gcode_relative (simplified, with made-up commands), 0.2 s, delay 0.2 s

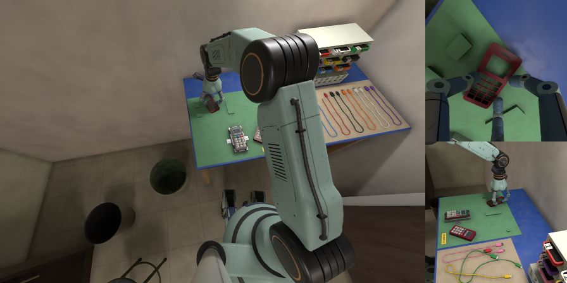R 541 240 21, 0 0 -100, 55 -83 0, 49, tips 0 -38 146, 24 18 145, -24 18 145. Base. Camera 35 213 619, 41 2 -91, 5 -100 0

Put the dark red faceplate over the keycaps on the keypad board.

G91 G1 X-8.4 Y-5.5 Z11.1 A0.1 B0.1 C-1.0 S33.3
